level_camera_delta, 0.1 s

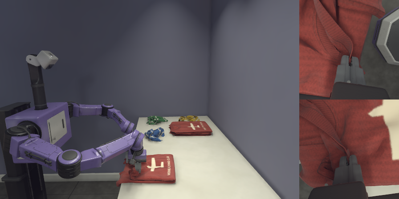R -82 609 986, 0 98 20, 100 0 -2, 3. L -154 629 1126, -1 98 -21, -100 0 2, 4. Base. Camera 1456, -1 21 98, 100 3 0

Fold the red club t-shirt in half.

R500500500500500500497 L504500500500500500497
